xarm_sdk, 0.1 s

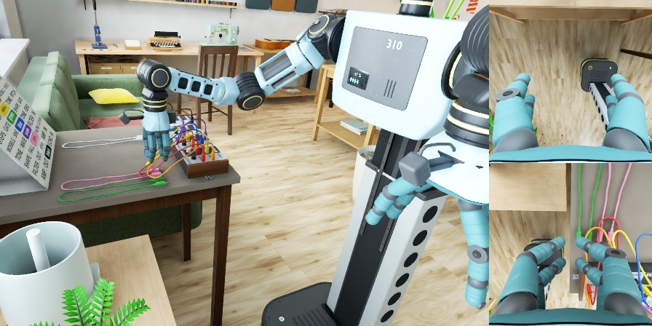R 541 -303 116, 1 0 -100, 2 -100 0, 13, tips 19 -15 131, 19 15 131, -19 15 131, -19 -15 131. L 368 362 291, 0 0 -100, 0 -100 0, 112, tips 19 66 131, 19 -66 131, -19 -66 131, -19 66 131. Base. Camera 698 518 525, -42 -79 -46, -90 43 8
right.set_servo_cartesian([541.1, -303.0, 115.7, 180.0, -0.8, 1.3])
right.set_gripper_position(99)
right.move_thumb(18.8, -14.6, 130.9)
right.move_index(18.6, 14.5, 130.8)
right.move_middle(-18.6, 14.9, 130.5)
right.move_ring(-18.6, -15.2, 131.2)
left.set_servo_cartesian([367.9, 361.8, 291.0, 180.0, 0.1, 0.0])
left.set_gripper_position(850)
left.move_thumb(18.6, 66.1, 131.0)
left.move_index(18.6, -66.1, 131.0)
left.move_middle(-18.6, -66.1, 131.0)
left.move_ring(-18.6, 66.1, 131.0)
base.move(0.0, 0.0, 0.0)

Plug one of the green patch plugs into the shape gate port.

right.set_servo_cartesian([533.1, -300.4, 87.7, 180.0, -0.8, 1.1])
right.set_gripper_position(100)
right.move_thumb(18.8, -14.8, 131.0)
right.move_index(18.6, 14.8, 130.9)
right.move_middle(-18.6, 15.3, 130.6)
right.move_ring(-18.6, -15.3, 130.5)
left.set_servo_cartesian([367.9, 361.9, 291.0, 180.0, 0.1, 0.0])
base.move(0.0, -0.1, 0.0)
